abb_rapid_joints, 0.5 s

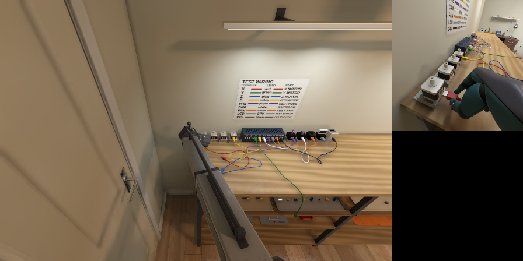R joints 2 78 255 -47 -68 130, 846 -160 894, 48 -14 -87, -29 -96 -1, 0, tips 16 36 121, 16 62 122, 7 32 71, -8 29 65, -17 30 57. Torso joints 714. Base. Camera 36 146 1704, 74 -23 -64, -30 -95 0
MoveAbsJ [1.8,78.0,255.4,-47.1,-68.1,129.7], vmax, fine, tool0;
g_MoveTo 0.0;
Set_thumb [16.0,35.7,121.2];
Set_index [16.0,62.3,122.3];
Set_middle [6.9,32.1,70.8];
Set_ring [-7.8,29.4,64.6];
Set_little [-17.1,30.5,57.3];
Set_torso [713.6];
Set_base [0.0,0.0,0.0];

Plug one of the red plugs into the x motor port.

MoveAbsJ [2.1,78.2,263.3,-47.0,-68.0,129.4], vmax, fine, tool0;
g_MoveTo 0.5;
Set_thumb [17.0,42.3,119.0];
Set_index [16.8,55.8,121.2];
Set_middle [6.9,32.2,71.0];
Set_ring [-8.5,28.9,62.5];
Set_little [-16.3,30.5,58.5];
